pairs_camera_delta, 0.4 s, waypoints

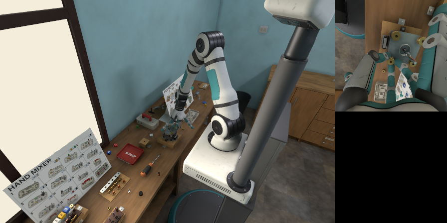R 56 108 1250, -13 84 53, -29 -54 79, 16, tips 0 -17 147, 111 -36 131, 10 11 148, -9 13 147, -110 -36 132. Base. Camera 958, 2 -80 -60

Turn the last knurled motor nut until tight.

position x=+0 y=+1 z=-1 rotation rx=-0.8 ry=+36.5 rz=+27.2 grip=-16 thumb thumb_x=+0 thumb_y=+13 thumb_z=-7 index index_x=-7 index_y=+2 index_z=+6 middle middle_x=-8 middle_y=-8 middle_z=-8 ring ring_x=+6 ring_y=-11 ring_z=-6 little little_x=+5 little_y=+2 little_z=+4 | base forward=+0 left=+0 turn_left=+0.0
